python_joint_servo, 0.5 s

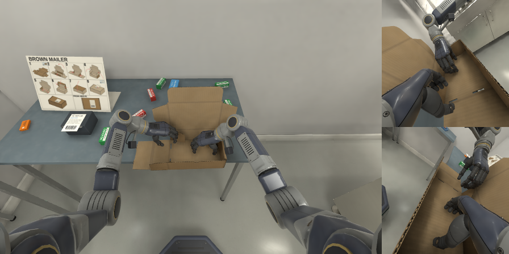R joints 17 35 -37 62 55 -76 -70, 519 -63 16, 1 1 -100, 14 99 1, 76, tips 16 0 124, 21 92 125, 5 90 124, -12 92 122, -28 94 107. L joints 14 34 -12 60 58 -85 -82, 544 107 59, 6 -24 -97, -20 95 -25, 45, tips 15 -17 125, 21 -77 125, 4 -77 125, -12 -78 122, -27 -79 110. Torso joints 633. Base. Head 0 50. Camera 106 1 691, 64 0 -77, 0 -100 0
right.servo_j([0.288, 0.614, -0.651, 1.074, 0.964, -1.327, -1.230])
right.gripper.move(0.076)
right.move_thumb(0.016, 0.000, 0.124)
right.move_index(0.021, 0.092, 0.125)
right.move_middle(0.005, 0.090, 0.124)
right.move_ring(-0.012, 0.092, 0.122)
right.move_little(-0.028, 0.094, 0.107)
left.servo_j([0.248, 0.598, -0.218, 1.041, 1.005, -1.491, -1.439])
left.gripper.move(0.045)
left.move_thumb(0.015, -0.017, 0.125)
left.move_index(0.021, -0.077, 0.125)
left.move_middle(0.004, -0.077, 0.125)
left.move_ring(-0.012, -0.078, 0.122)
left.move_little(-0.027, -0.079, 0.110)
torso.move(0.633)
base.move(0.000, 0.000, 0.000)
head.move(0.001, 0.872)

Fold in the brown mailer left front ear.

right.servo_j([0.285, 0.607, -0.649, 1.038, 0.969, -1.308, -1.258])
right.gripper.move(0.061)
right.move_thumb(0.015, 0.006, 0.125)
right.move_index(0.021, 0.090, 0.126)
right.move_middle(0.004, 0.090, 0.125)
right.move_ring(-0.012, 0.092, 0.121)
right.move_little(-0.028, 0.094, 0.108)
left.servo_j([0.345, 0.562, -0.196, 1.265, 1.005, -1.685, -1.344])
left.gripper.move(0.046)
left.move_thumb(0.015, -0.016, 0.124)
left.move_little(-0.028, -0.079, 0.110)
torso.move(0.632)
